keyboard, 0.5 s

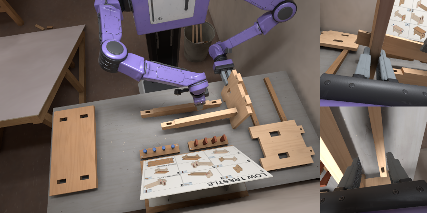R 154 897 399, 16 99 2, -16 0 99, 52. L 317 893 505, 17 0 -99, -99 1 -17, 18. Base. Camera 1031, -4 92 39, 100 4 0

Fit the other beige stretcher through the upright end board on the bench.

R> a8 f21 w9 L> x18
